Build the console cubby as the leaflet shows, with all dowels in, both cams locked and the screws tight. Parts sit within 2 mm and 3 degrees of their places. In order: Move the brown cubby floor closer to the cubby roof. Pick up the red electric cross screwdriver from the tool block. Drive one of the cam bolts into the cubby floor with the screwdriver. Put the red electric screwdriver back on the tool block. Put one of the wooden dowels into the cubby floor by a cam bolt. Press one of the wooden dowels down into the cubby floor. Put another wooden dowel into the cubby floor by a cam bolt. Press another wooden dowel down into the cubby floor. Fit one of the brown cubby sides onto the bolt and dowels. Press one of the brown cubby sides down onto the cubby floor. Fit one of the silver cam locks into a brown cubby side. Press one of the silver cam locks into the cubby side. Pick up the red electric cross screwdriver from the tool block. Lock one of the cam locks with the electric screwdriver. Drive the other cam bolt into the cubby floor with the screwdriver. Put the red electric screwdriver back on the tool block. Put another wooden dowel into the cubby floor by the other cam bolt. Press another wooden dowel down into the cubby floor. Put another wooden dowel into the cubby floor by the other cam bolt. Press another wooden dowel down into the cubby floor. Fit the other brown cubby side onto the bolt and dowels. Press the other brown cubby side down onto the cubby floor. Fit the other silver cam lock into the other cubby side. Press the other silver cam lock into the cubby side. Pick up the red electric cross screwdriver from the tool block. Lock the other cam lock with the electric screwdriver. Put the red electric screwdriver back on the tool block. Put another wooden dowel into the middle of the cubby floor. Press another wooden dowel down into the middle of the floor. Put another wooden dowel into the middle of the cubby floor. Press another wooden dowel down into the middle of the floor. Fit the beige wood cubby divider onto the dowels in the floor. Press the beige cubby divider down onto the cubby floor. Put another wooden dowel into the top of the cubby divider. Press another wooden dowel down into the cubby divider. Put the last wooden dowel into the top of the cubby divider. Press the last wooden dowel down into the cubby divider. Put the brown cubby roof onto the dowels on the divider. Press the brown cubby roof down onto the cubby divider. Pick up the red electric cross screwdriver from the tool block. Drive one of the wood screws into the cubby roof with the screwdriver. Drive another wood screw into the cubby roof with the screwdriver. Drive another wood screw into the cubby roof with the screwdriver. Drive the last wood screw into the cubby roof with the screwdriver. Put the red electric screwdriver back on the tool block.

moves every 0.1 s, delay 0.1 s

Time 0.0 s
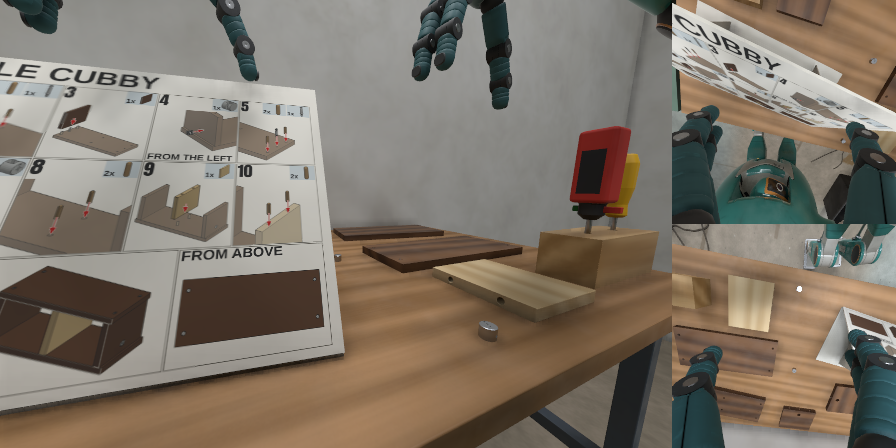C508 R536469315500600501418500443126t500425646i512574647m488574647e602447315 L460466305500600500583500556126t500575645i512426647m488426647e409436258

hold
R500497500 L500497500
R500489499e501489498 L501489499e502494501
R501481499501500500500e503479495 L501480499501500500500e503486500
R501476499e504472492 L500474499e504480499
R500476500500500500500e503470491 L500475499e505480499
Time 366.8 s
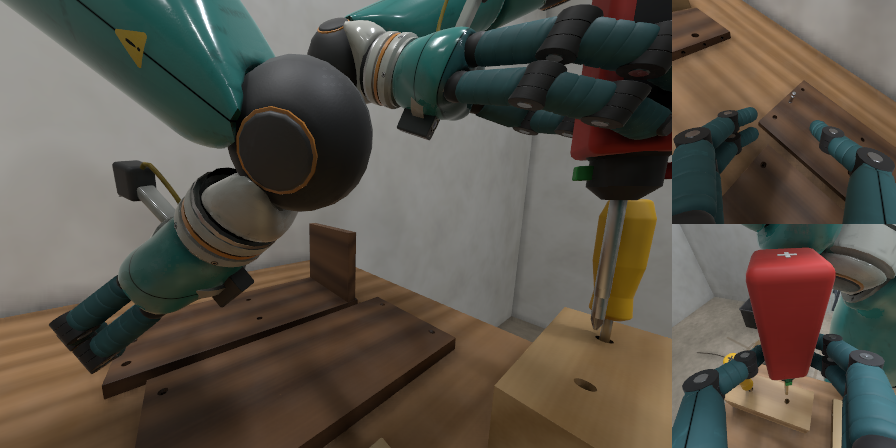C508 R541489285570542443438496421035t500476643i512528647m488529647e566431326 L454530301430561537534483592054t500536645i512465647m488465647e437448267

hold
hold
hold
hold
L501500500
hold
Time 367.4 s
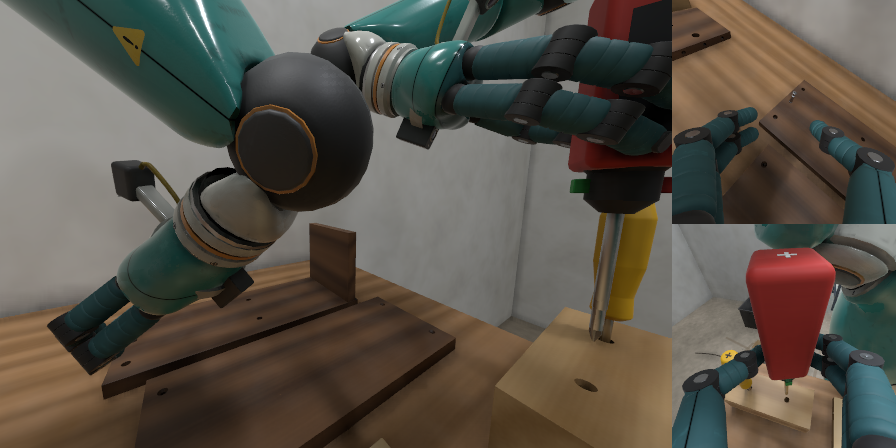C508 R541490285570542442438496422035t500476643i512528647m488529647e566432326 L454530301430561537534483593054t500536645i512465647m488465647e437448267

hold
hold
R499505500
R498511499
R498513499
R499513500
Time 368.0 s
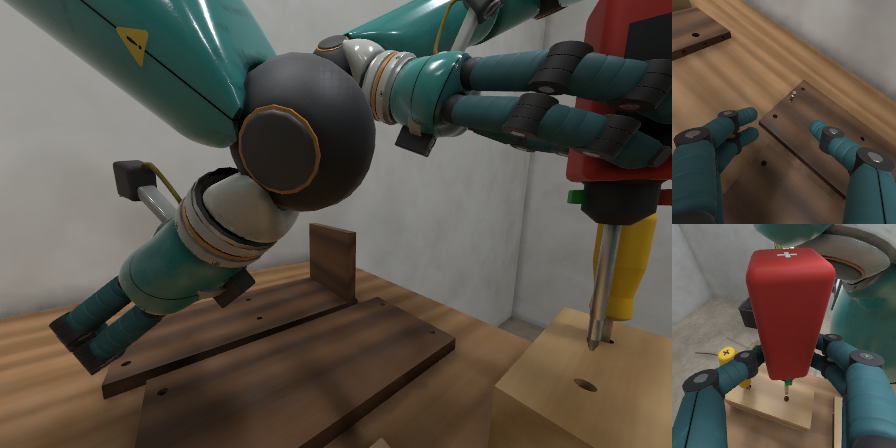C508 R541492285570542442438496422035t500476643i512528647m488529647e565433327 L454530301430561537534483593054t500536645i512465647m488465647e437448267

R500513500 L500499499
R500513500
R500514500
R500517500e491505503
R500522500
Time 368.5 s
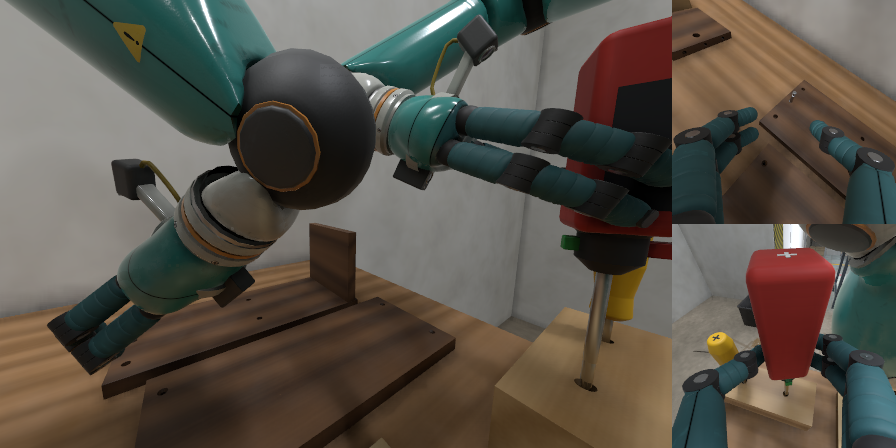C508 R541500285570542442438496422035t500476643i512528647m488529647e562436329 L454529301430561537534483592054t500536645i512465647m488465647e437448267

R500526500
R500522500
R500515500500499500500
R500510500
R500507499
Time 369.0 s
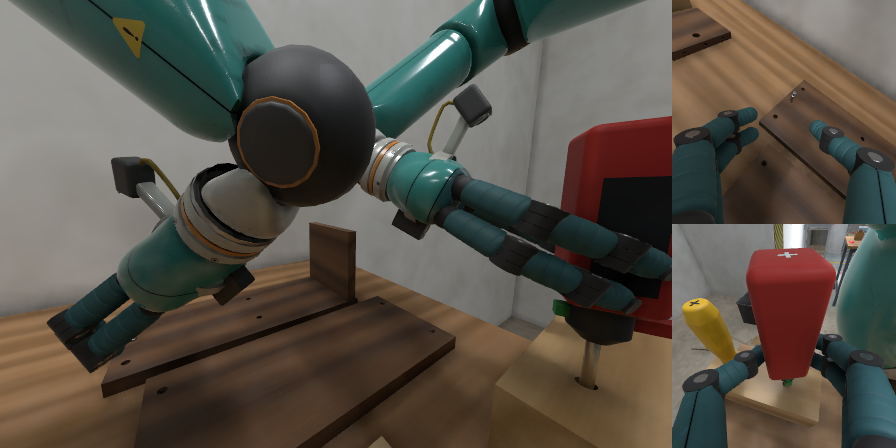C508 R541511285571541443438497422035t500476643i512528647m488529647e556441332 L454529301430561537534483593054t500536645i512465647m488465647e436448267

R499504500
R499501500
hold
hold
R500500500t500519493i500483496m500484497
Rt500501500i500499500m500499500
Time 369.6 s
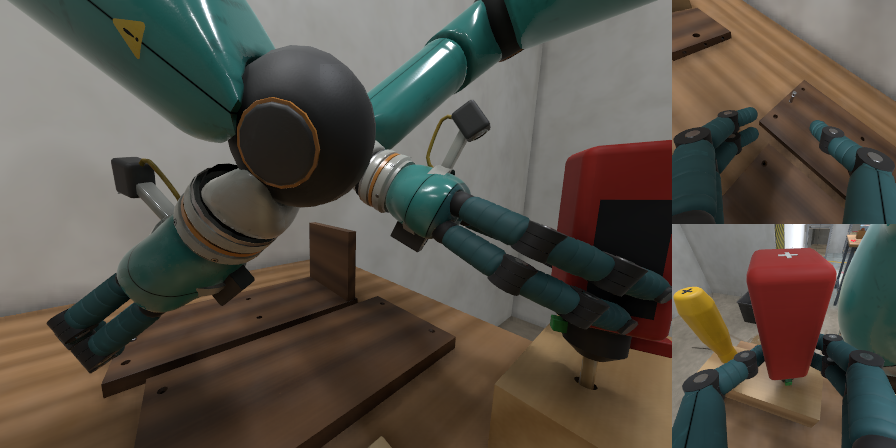C508 R541513285571542443438497421035t500476643i512528647m488528647e555443333 L454529301430561537534483593054t500536645i512465647m488465647e437448267

Rt500499500i500501500m500501500
Rt500498500i500502500m500502500
Rt500497500i500503500m500503500
Rt500492500i500508499m500507499
Rt500490501i500506499m500506499
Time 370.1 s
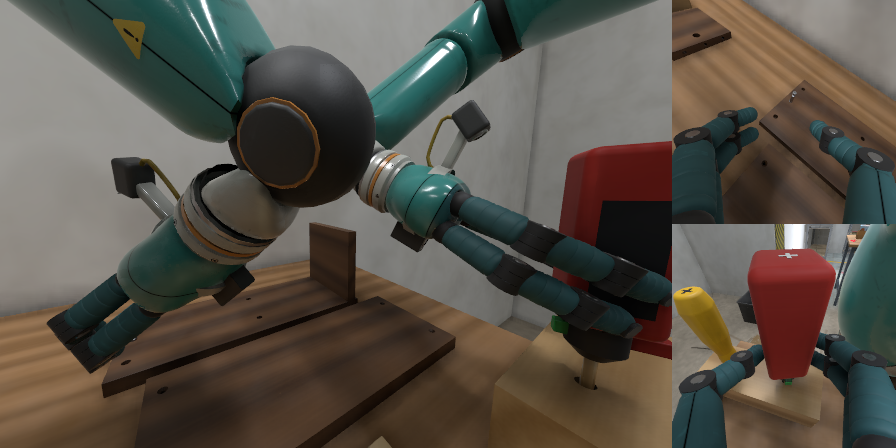C508 R541513285571542443438497421043t500472644i512532648m488532647e555443333 L454529301430561537534483593054t500536645i512465647m488465647e437448267

Ri500503499m500503499
Rt500496501
Rt500498501
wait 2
R495497504 L500497500
R488493509 L500493500
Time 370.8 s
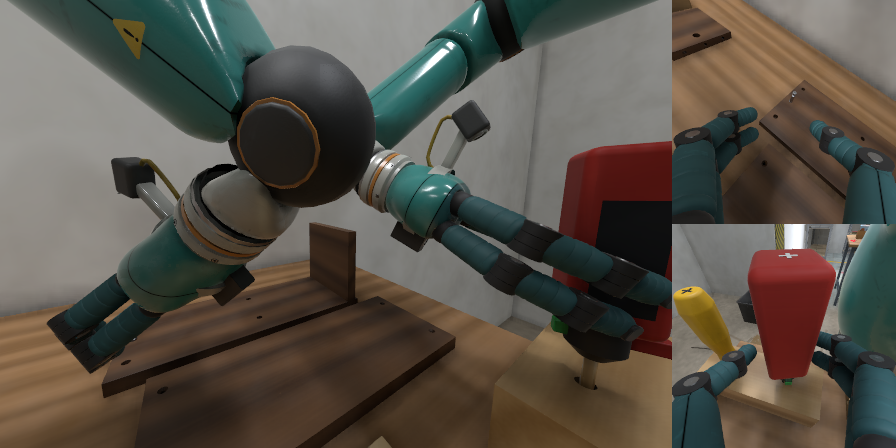C508 R541513285571542443438497421056t500462645i512536647m488536646e555443333 L454529301430561537534483593054t500536645i512465647m488465647e437448267

R482489514 L500489500
R479487518500501500500 L499486499
R484488520501505501500 L500480499e501478493
R493490520503511502500 L501473498e505470490
R504492521505519504500 L501468496e501470488
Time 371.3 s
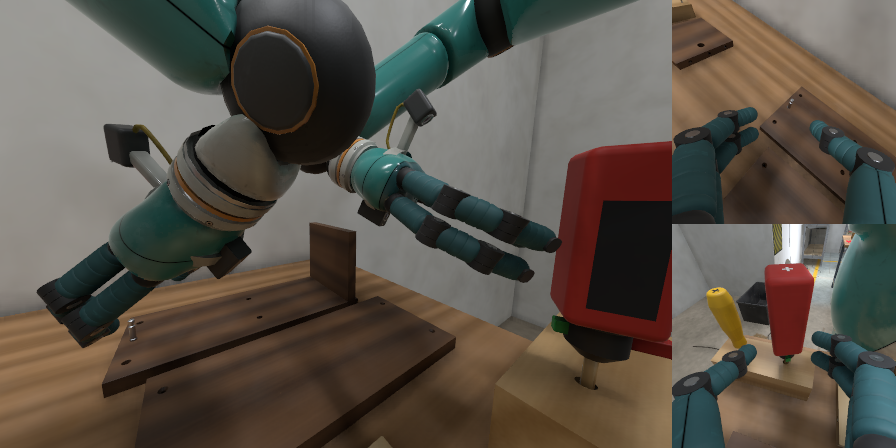C508 R532508293568543441436497423056t500462645i512536647m488536646e553441332 L454522300430561537534483592054t500536645i512465647m488465647e436442265

R512494523507525506500 L501467494500500499500e495475487
R516494526509529506500 L501466492498500496500e488475484
R516494526510531505500e563511480 L501466490496500493500
R515493525510531503500e558514477 L500465489496500491500
R515493526510530502500 L500467488495500491500
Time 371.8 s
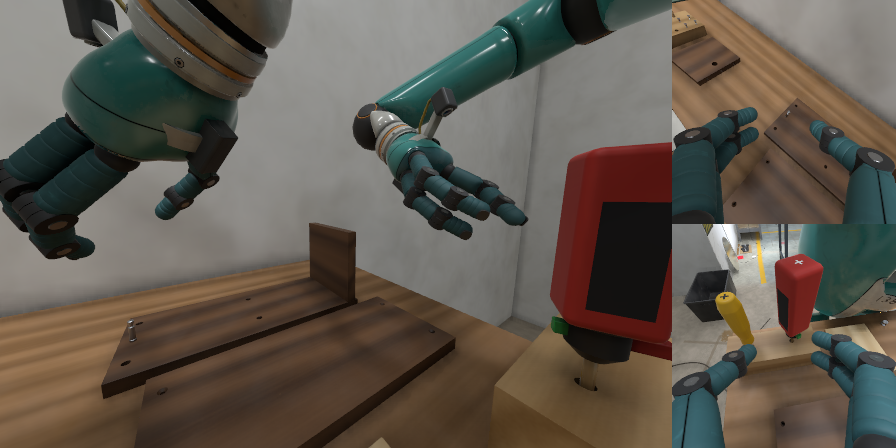C508 R536504306530557424408497461057t500462645i512536647m488536646e582442325 L455504297434566536533483593054t500536645i512465647m488465647e432427257

R513493526511530501500 L501467486494500490500
R512493525511530500500 L501469484494500490500
R511492525511530499500 L501469482495500490500
R510492525511530497500 L502470480495500490500
R507492526510531496500 L502472479494499490500
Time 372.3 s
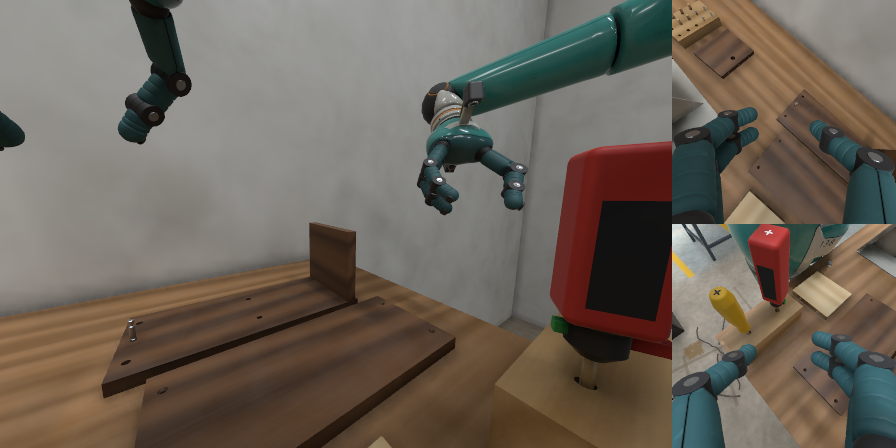C508 R543501320485572432402497518057t500462645i512536647m488536646e606450310 L455486288448580529531486594054t500536645i512465647m488465647e419418245

R504492526510531495500 L501474478494499490500e482496482
R499491524509530494500 L502475477494500490500e482497482
R493490522509530493500 L502476475494500490500
R486491518508531492500 L502477474494500490500
R479492512507531492500e501502499 L502478473495500490500
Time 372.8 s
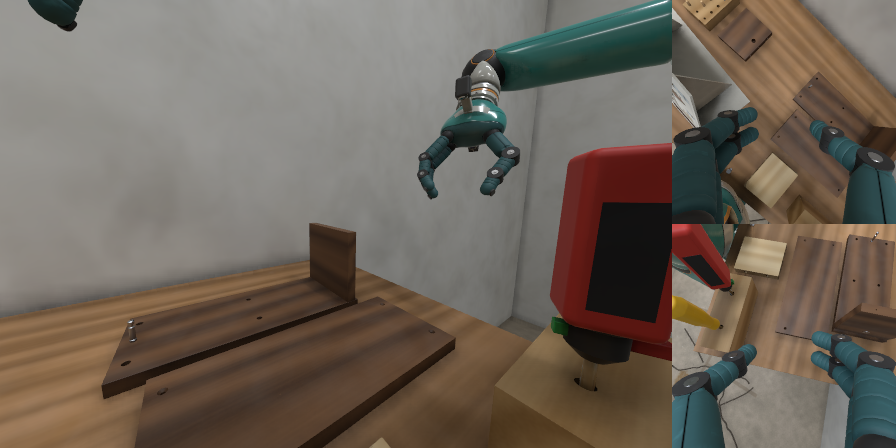C508 R543496334462585463428498570057t500462645i512537647m488536646e615454301 L457472276464591519528491595054t500536645i512465647m488465647e409415234

R474493505506531491500e498500503 L502479472495500490500
R472493500505531490500 L503481471494500490500
R471495496504532490500 L503482470494500490500
R471497493502532490500 L502484471494500490500
R471498491501531490500 L502486473494500491500
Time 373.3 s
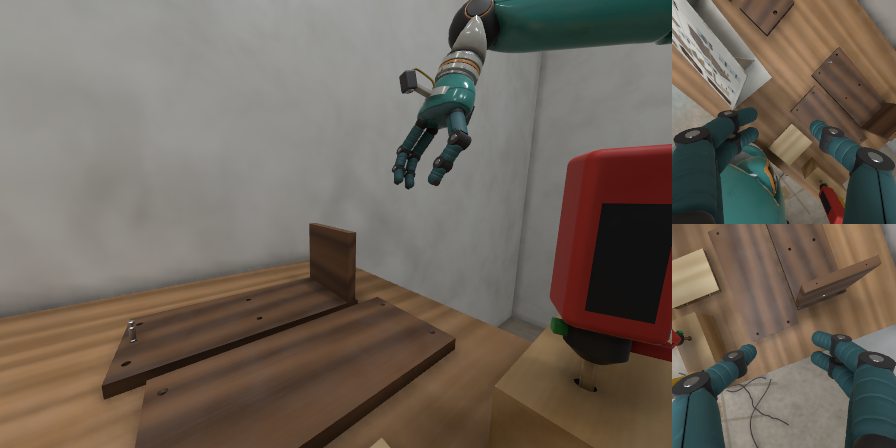C508 R530493338466594494479498598057t500462645i512537647m488536646e612452304 L459461260483598510527495596054t500536645i512465647m488465647e402414222

R472498490500531490500 L502488475495500492500
R474498490499529491500 L502491480496500494500
R477499491498525492500 L502493486497500495500
R483500494498519494500 L501495490498500496500
R490499496498513497500 L501497493
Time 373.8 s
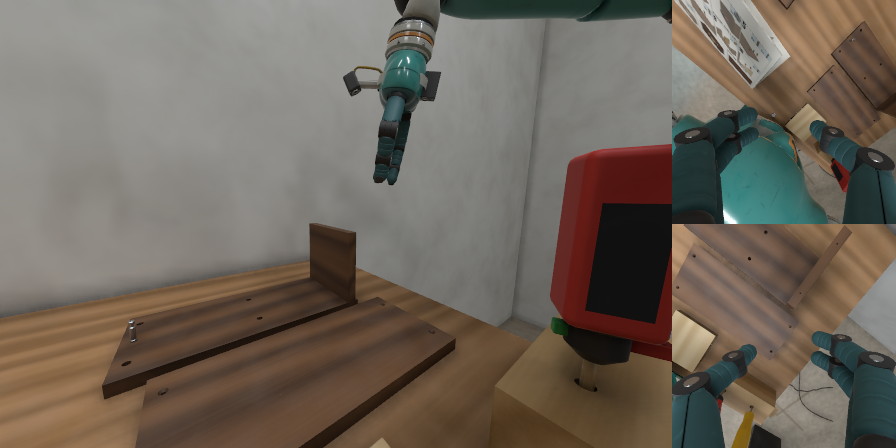C508 R515492333484599507532498595057t500462645i512537647m488536646e597442315 L460455247496600502527499596054t500536645i512465647m488465647e397415215

R495499498499507499500 L501499496499500499500
hold
L500500500
hold
hold
B500502500
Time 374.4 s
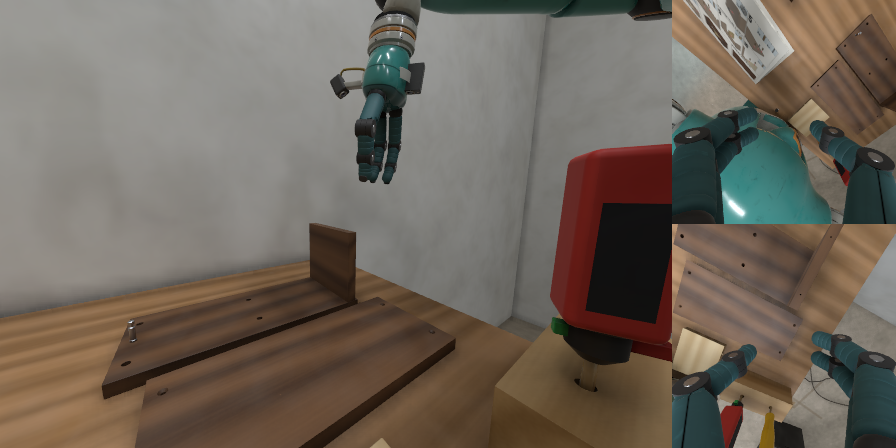C508 R513492332488599507544499590057t500462645i512537647m488536646e593439317 L460454245498600501527499596054t500536645i512465647m488465647e396415213

B500506500
B500510500
B500514500
R499500499 B500518500
B500522499
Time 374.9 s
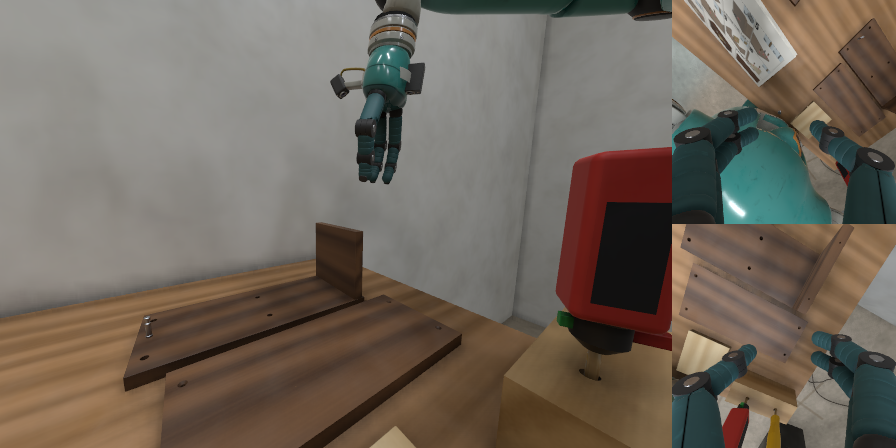C508 R513492332488599507544499590057t500462645i512537647m488536646e593439318 L460454245498600501527500596054t500536645i512465647m488465647e397415214

B500526499
B500529500
B500531500
B500533500
B500534499
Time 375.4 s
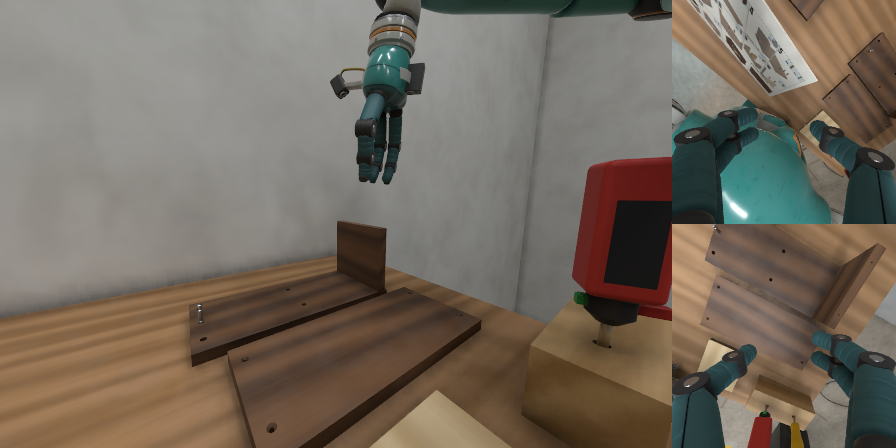C508 R513492332488599507544499590057t500462645i512537647m488536646e594439318 L460454245498600501527500596054t500536645i512465647m488465647e397415214

B500536499
B500537499
B499538500
B499538500
B500537500
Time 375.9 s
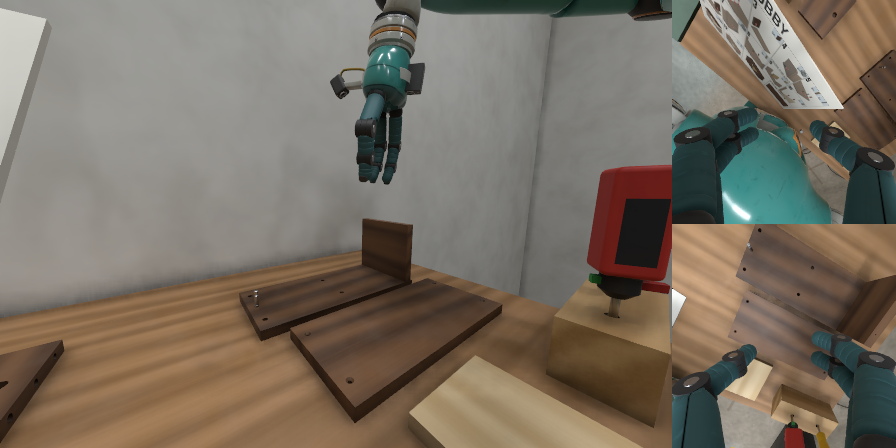C508 R513492332488599507544499590057t500462645i512537647m488536646e595439319 L460454245498600501527500596054t500536645i512465647m488465647e398415215

B500536499
B500534499
B500532499
B500530500
B500528500
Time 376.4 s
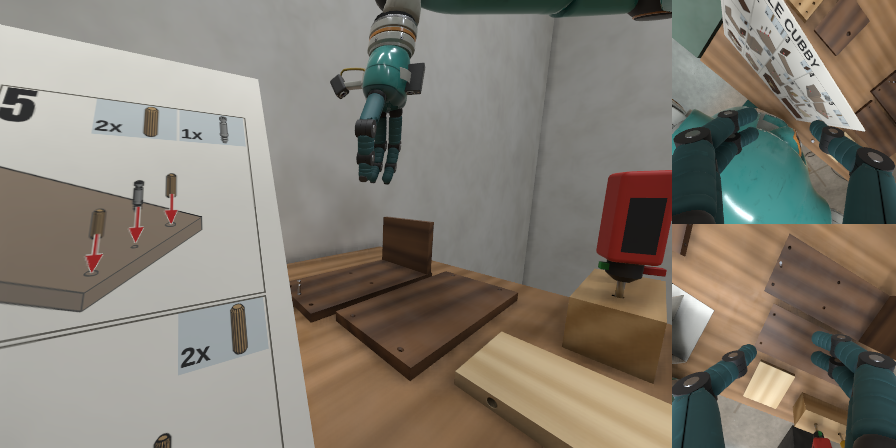C508 R513492332488599507544499590057t500462645i512537647m488536646e594439318 L460454245498600501527499596054t500536645i512465647m488465647e397415214

B500525500
B500521500
B500518500
B500514499
B500510499
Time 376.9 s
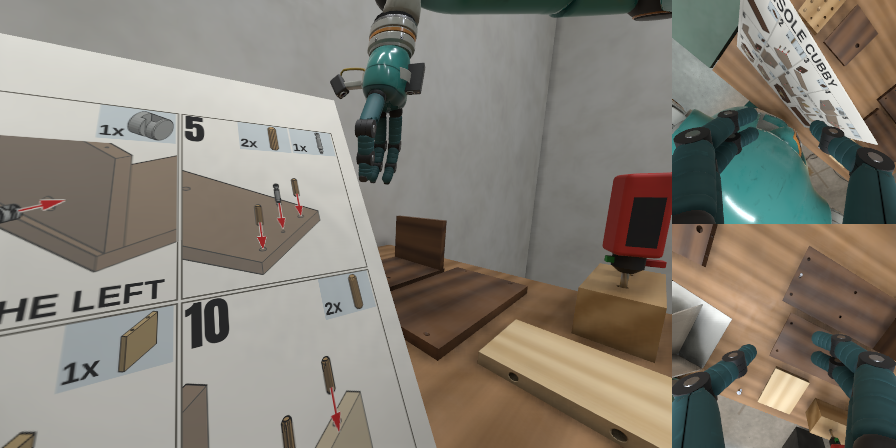C508 R513492332488599507544499590057t500462645i512537647m488536646e593439318 L460454245498600501527499596054t500536645i512465647m488465647e397415214

B500505500
hold
hold
hold
hold
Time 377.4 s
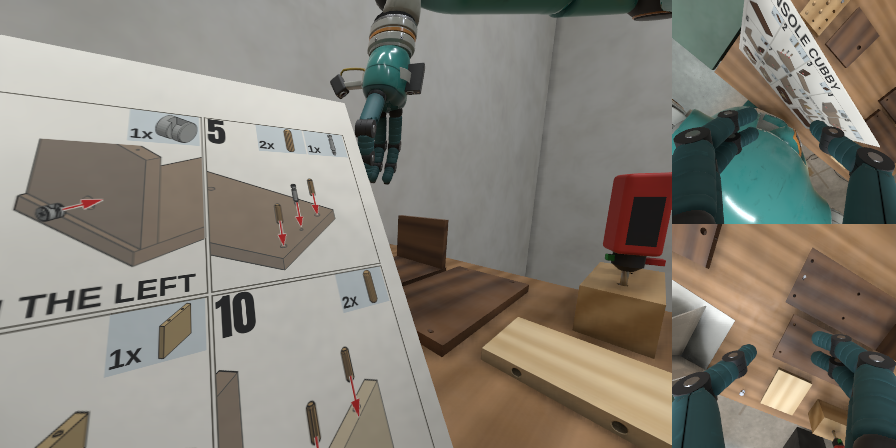C508 R513492332488599507544499590057t500462645i512537647m488536646e593439317 L460454245498600501527499596054t500536645i512465647m488465647e396415213

hold
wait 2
Rt500499501i500501500m500501501
Rt500491503i500508502m500509503
Rt500482504i500521503m500521503
Rt500473501i500531500m500526501
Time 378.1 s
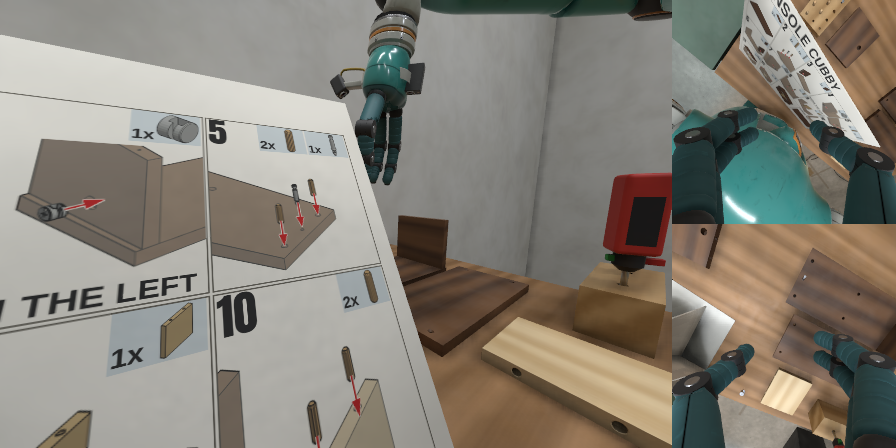C508 R513492332488599507544499590068t500457648i512542648m488542649e593439317 L460454245498600501527499596054t500536645i512465647m488465647e396415213

Rt500475498i500528497m500525498
Rt500480496m500518497
hold
hold
Rt500499499i500501500
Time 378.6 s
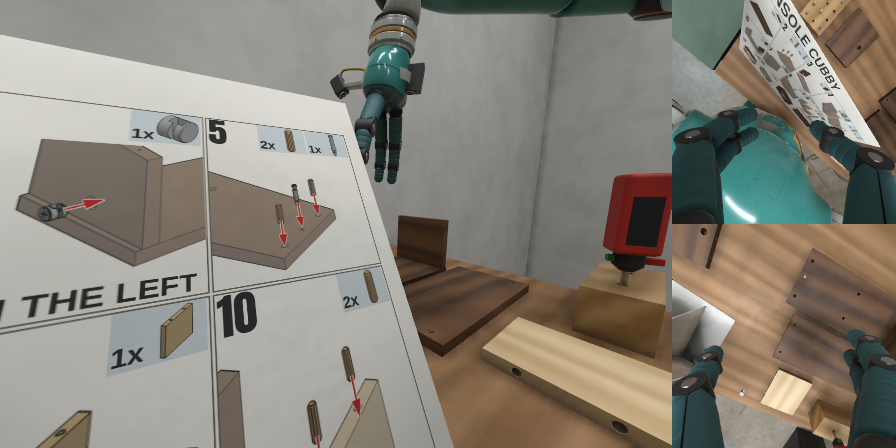C508 R513492332488599507544499590126t500425646i512573646m488573647e593439317 L460454245498600501527499596054t500536645i512465647m488465647e396415213

R498500499500502499500t500507500i500493500m500494500
R494498497499506498500t500513500i500487500m500489500
R490497496498511497500t500512500i500488500m500489499
R486496494497516496500t500509500i500489500m500490499
R481495491496519495500t500506500i500488500m500490500
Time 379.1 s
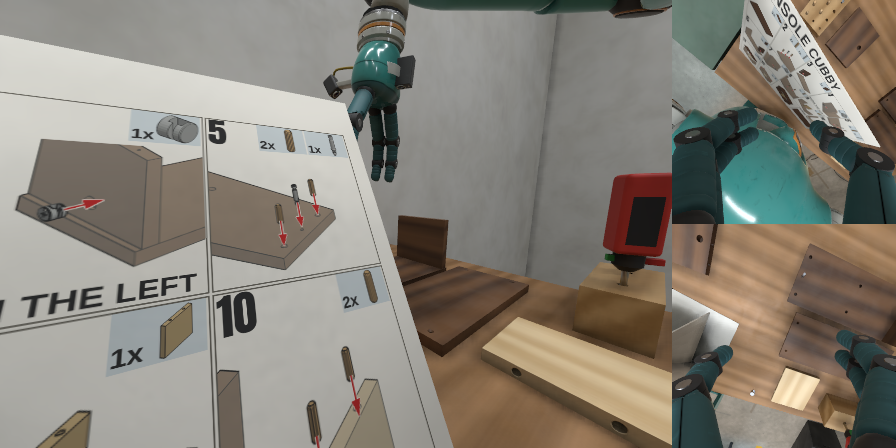C508 R510491330493600506554499584106t500438646i512561647m488561647e589438319 L460454245498600501527499596054t500536645i512465647m488465647e396415213

R473494487496520495500t500505500i500488500m500488500
R464493483496517496500t500505500i500488500m500488500
R455492478498509498500t500507500i500488494m500489497e451480506
R449492474t500508499i500488489m500488491e447480502
R447494471t500509500i500488486m500487485e445484499
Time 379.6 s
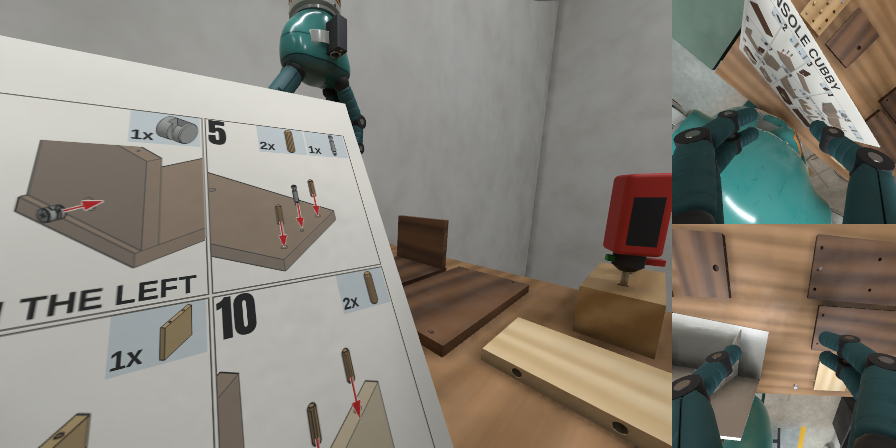C508 R491487321501600501575499566077t500447646i512541643m488543645e567429324 L460454245498600501527499596054t500536645i512465647m488465647e396415213

R446498471t500509496i500490489m500488487e444489497
R447501472t500509493i500490495m500490493e444491493
R447505471t500509489i500490498m500490498e445495491
R448510470t500512487i500488499m500487499e445499488
R449514471t500511491i500494500m500495500e447503486
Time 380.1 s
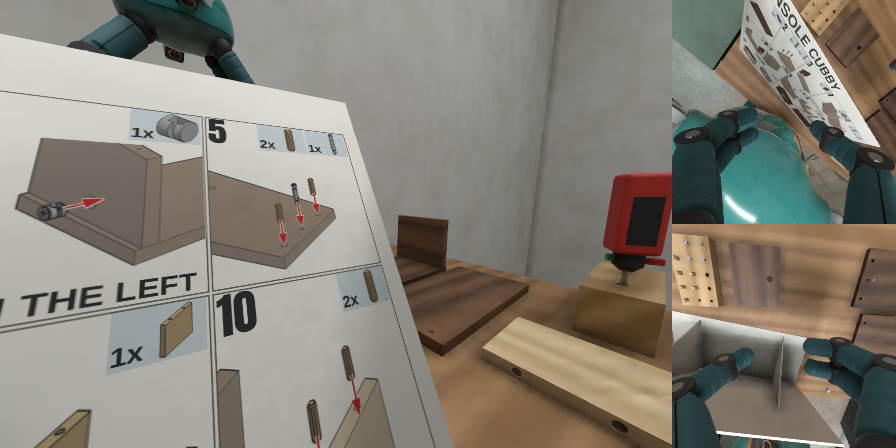C508 R461487305501600501575499566044t500463636i512524631m488525631e536423322 L460454245498600501527499596054t500536645i512465647m488465647e396415213

R451518471t500508495i500495500m500495500e448508484
R452522471500499501500t500506499i500497500m500497500e450512482
R455528472t500505500e453515480
R457531473t500508500m500498500
R460535473
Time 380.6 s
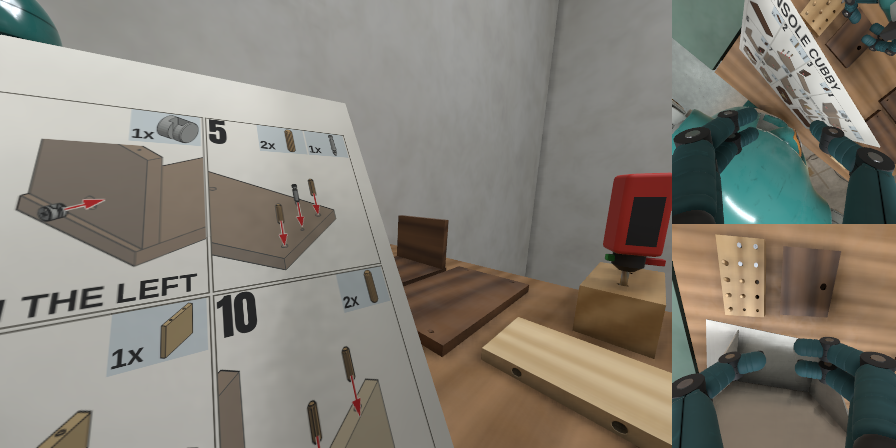C508 R435499289501600500574499567024t500475629i512517631m488517631e507428312 L460454245498600501527500596054t500536645i512465647m488465647e396415213

R463539474t500505500
R466543476500499501500t500500499i500499500m500499500
R471543479t500502498i500497498m500496498e470529478
R478540483t500501500i500499500m500499500e478526482
R486533489t500502501i500501500m500501500e485521487
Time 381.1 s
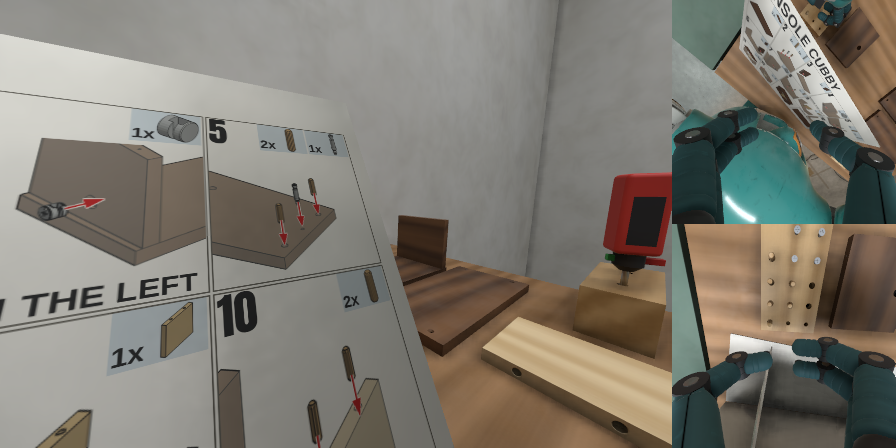C508 R416521276501600500574499567016t500481628i512515630m488515630e485444299 L460454245498600501527500596054t500536645i512465647m488465647e396415213

R494524495500500501500i500502501m500502501
R498515499
R500508501
hold
hold
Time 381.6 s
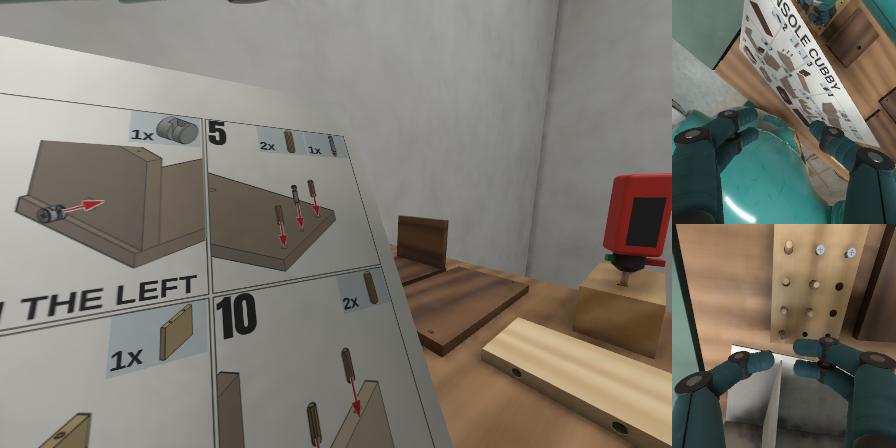C508 R413531274500600500574500567016t500482629i512516630m488516631e481451296 L460454245498600501527499596054t500536645i512465647m488465647e396415213

R500504499
R500509499
R501513499
R500515499500500501500
R500515499
R500513499
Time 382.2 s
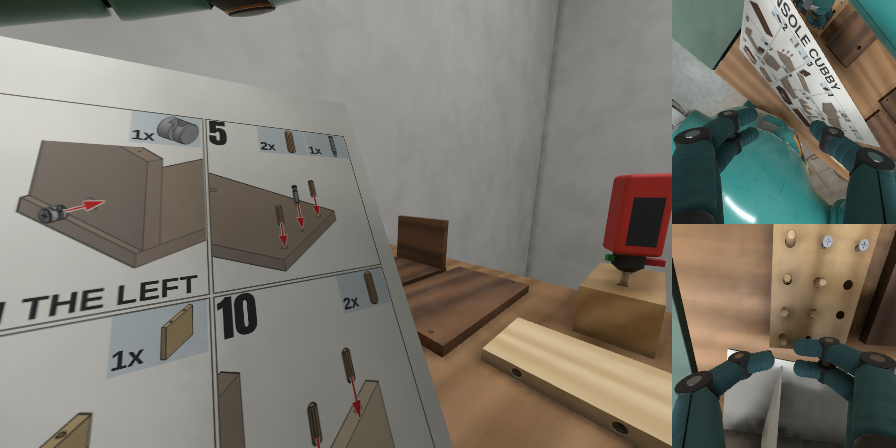C508 R413536274500600500574500568016t500482629i512516630m488516631e480454296 L460454245498600501527499596054t500536645i512465647m488465647e396415213

R500510500
R500507500
R500503500
R500501500
hold
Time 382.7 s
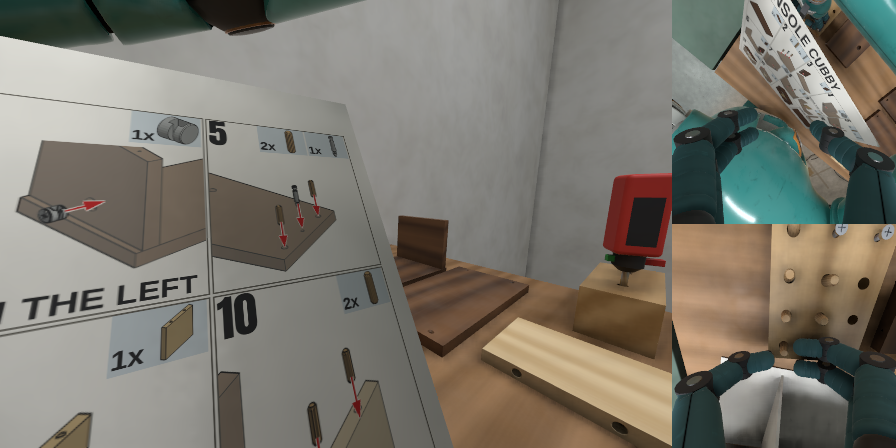C508 R413541274499600500574500567016t500482629i512516630m488516631e480457296 L460454245498600501527499596054t500536645i512465647m488465647e396415213

hold
R500500501
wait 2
Rt500504500i500496500m500496500
Rt500505500i500495500m500495500
Rt500505500i500495500m500495500
Rt500504500i500496500m500496500
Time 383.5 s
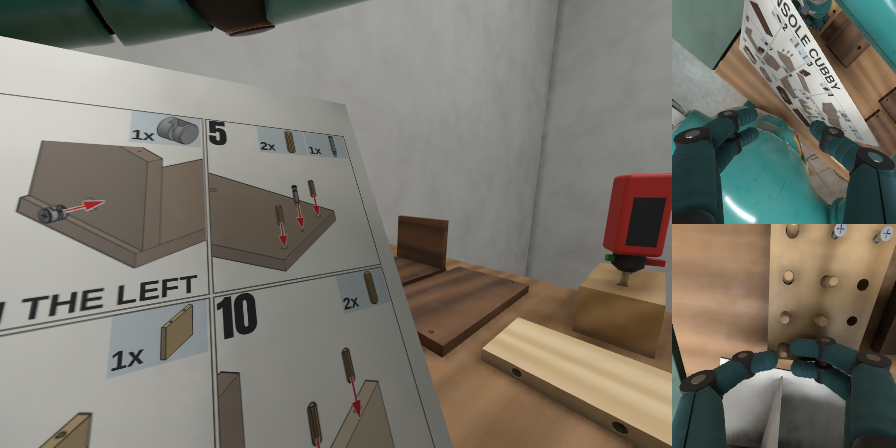C508 R413541274499600500574500567009t500486629i512513631m488513631e480457296 L460454245498600501527499596054t500536645i512465647m488465647e396415213

Rt500500499i500499499m500499499
Rt500501500i500498500m500499500
Rt500500499m500498499
Rt500501500m500499500
Rm500499500
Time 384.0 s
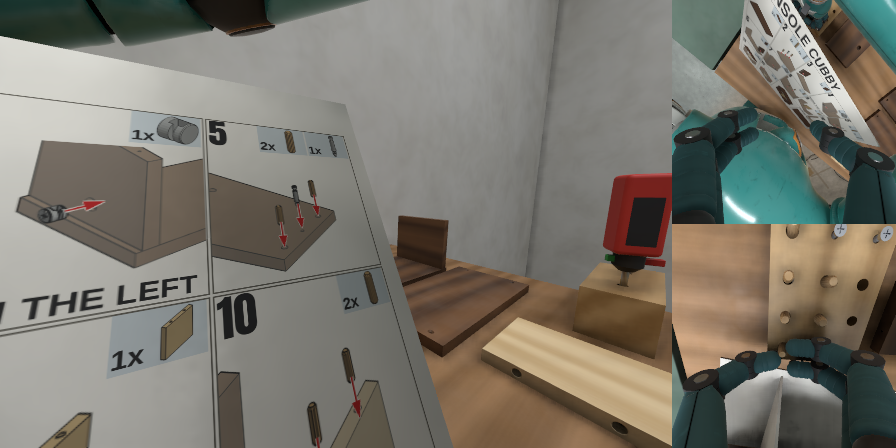C508 R413541274499600500574500567004t500489629i512510630m488510630e480457296 L460454245498600501527499596054t500536645i512465647m488465647e396415213

R500496500t500499501m500501501
R500491500t500501499i500498499m500499499
R500488500t500504498i500497498m500497498
R500487501
R500485501m500498500
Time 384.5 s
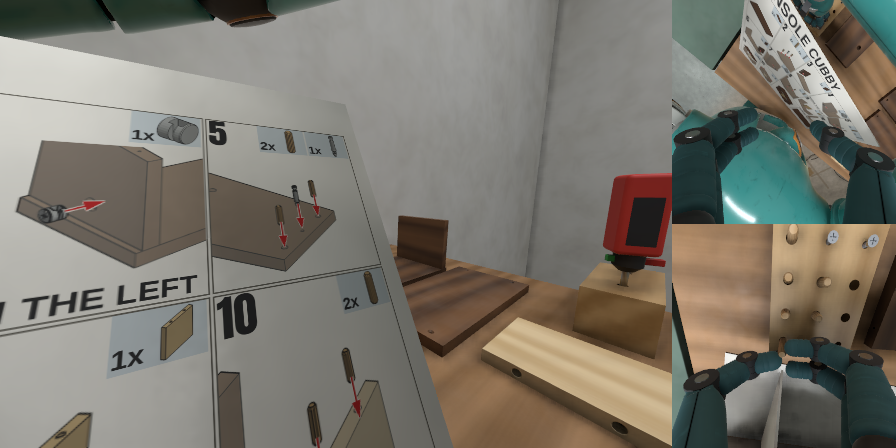C508 R413537274499600500574500568001t500490628i512509630m488508629e480455296 L460454245498600501527499596054t500536645i512465647m488465647e396415213

R500486500t500502499i500497499
R500491500t500501500i500498500m500500501e501493499
Re500497499
Rt500500501m500501500
hold
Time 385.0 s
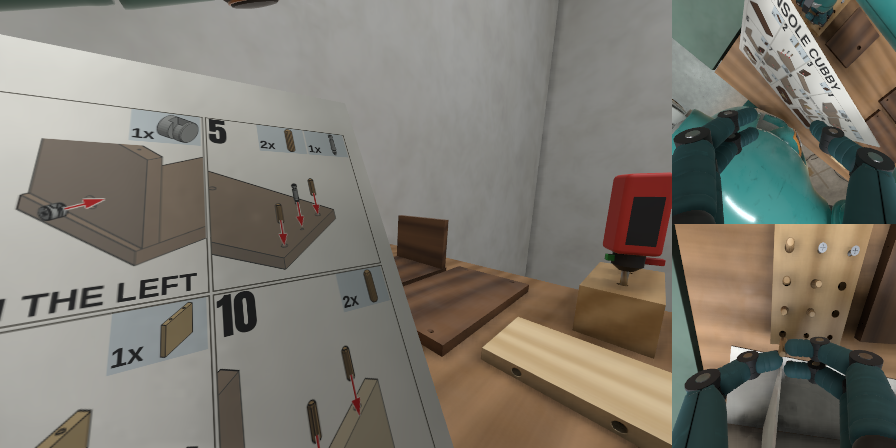C508 R413532274499600500574500568001t500490629i512509631m488507630e481452297 L460454245498600501527499596054t500536645i512465647m488465647e396415213

R499499500i500499500m500501501
R498494503500497500500m500501501
R496487507500492500500t500500499
R495475516500485500500
R495465525500478500500
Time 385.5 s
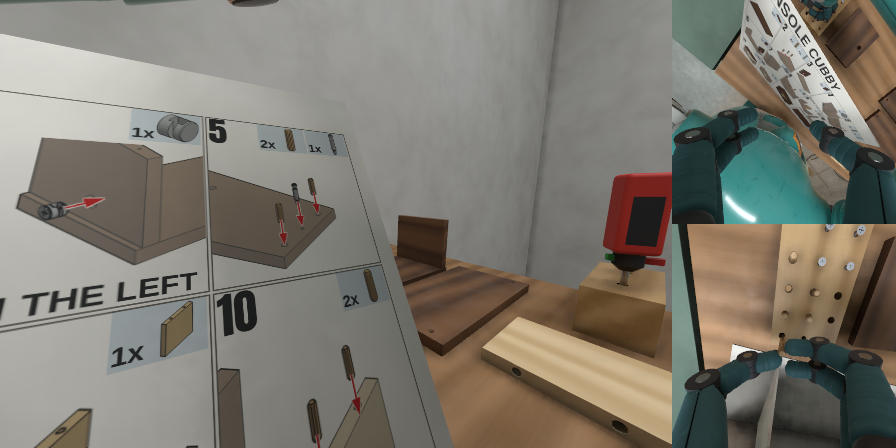C508 R412528276499600500568500574002t500489630i512509631m488508630e481451297 L460454245498600501527499596054t500536645i512465647m488465647e396415213

R500459534500473500500e511487512
R508460540500471499500e516484515
R518465544500470499500e523485523
R525471545499469499500e529488528
R531477546499469500500e533490531
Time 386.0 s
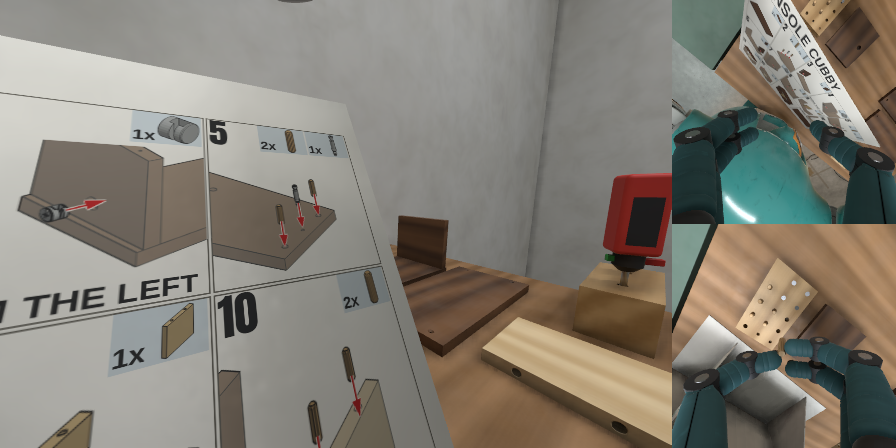C508 R417508297499600500521500598002t500489629i512509631m488508630e489444305 L460454245499600501527499596054t500536645i512465647m488465647e396415213

R536483545500469500500e538493532
R540489544500469500500e540496531
R542492542500470499500e542499528
R544495542500470499500e543500525
R545498540500470499500e545501522
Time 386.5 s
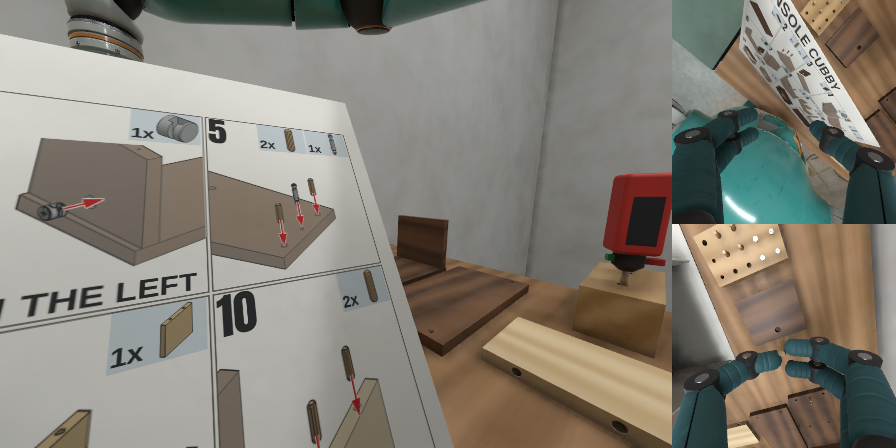C508 R438500321499600500464500593002t500489629i512509631m488508630e510441322 L460454245499600501527499596054t500536645i512465647m488465647e396415213

R546500539500470500500e546504520
R546503538499470499500e544506516
R547506537500469499500
R548509534500469500500
R549512531500470500500
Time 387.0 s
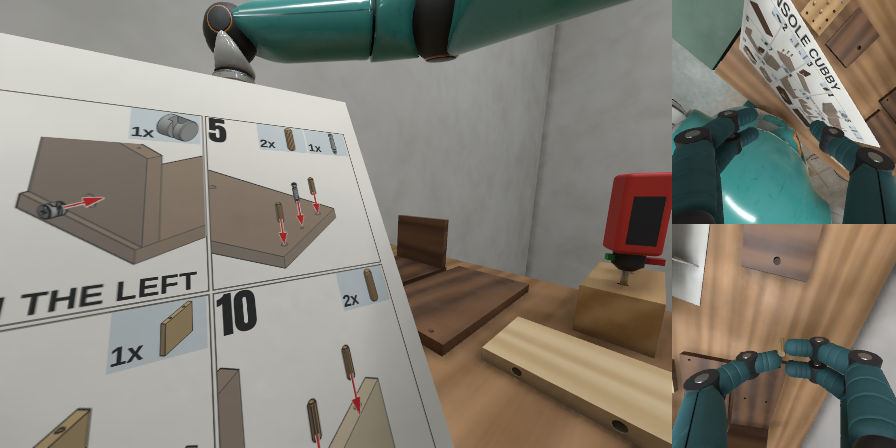C508 R464502342499600500419499559002t500489629i512509631m488508630e535443332 L460454245499600501527499596054t500536645i512465647m488465647e396415213

R550517528500470499500e544511505
R550524521500469499500e544511502
R548531514499469500500e543511499
R543539504499469500500
R537543494500470499500
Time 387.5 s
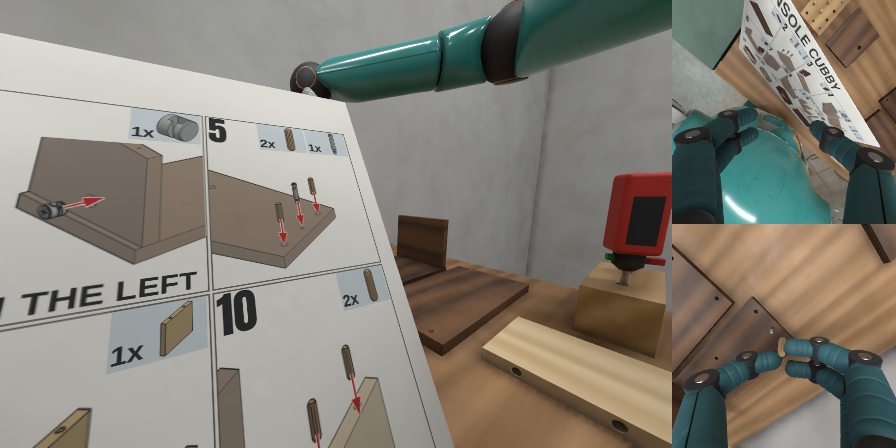C508 R491515354499600500400499505002t500489629i512509631m488508630e561450334 L460454245499600501527499596054t500536645i512465647m488465647e396415213

R526541488500475500500
R516535488500481500500
R508527492500490500500
R502519497
R500510500
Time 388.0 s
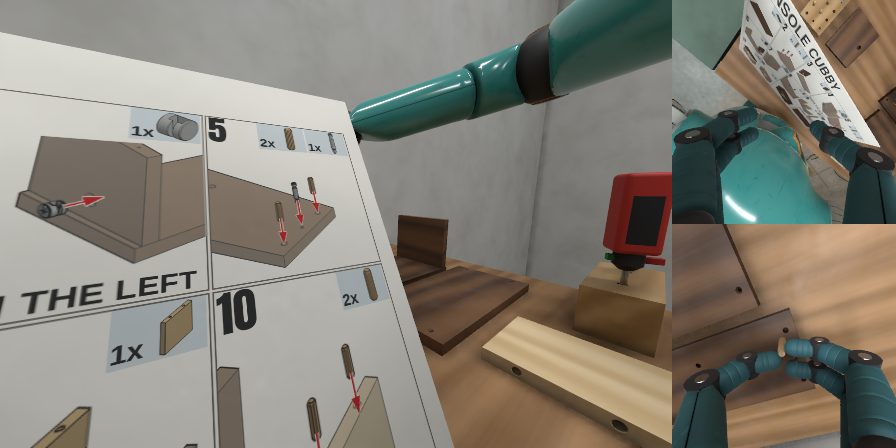C508 R501534349499600500405499470002t500489629i512509631m488508630e572457333 L460454245498600501527499596054t500536645i512465647m488465647e396415213

R500503500500500500500
hold
hold
R498504500499500500500
R497508500
R497510500499500499500
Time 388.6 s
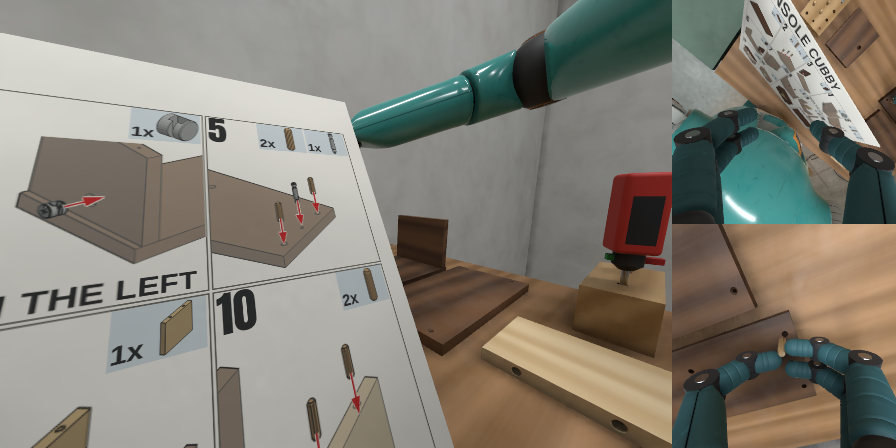C508 R501536349499600499405499470002t500489629i512509631m488508630e571458334 L460454245498600501527499596054t500536645i512465647m488465647e396415213

R498509500
R499507500
R500505501e499498500
R500504500
R500503500
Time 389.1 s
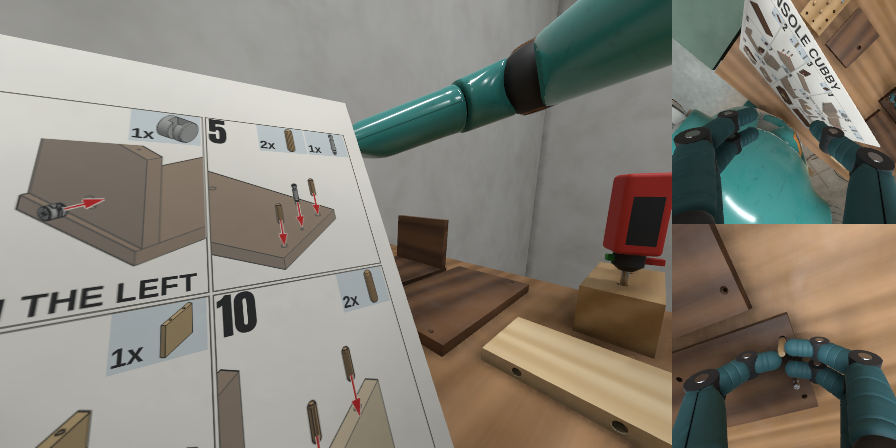C508 R500541349500600499405500470002t500489629i512509631m488508630e569460334 L460454245498600501527499596054t500536645i512465647m488465647e396415213

R501504500
R500503500
R500504500
R500504500
hold
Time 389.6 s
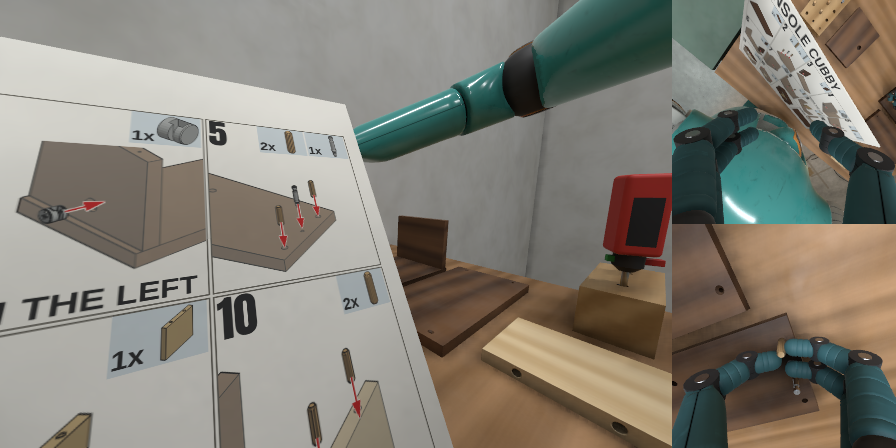C508 R500543349500600499405500470002t500489629i512509631m488508630e569461334 L460454245498600501527499596054t500536645i512465647m488465647e396415213

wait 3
Ri500499500
Rt500498500i500502500m500502500
Rt500497500i500503500m500503500
Rt500495500i500505500m500505500
Rt500495500i500507500m500507500
hold
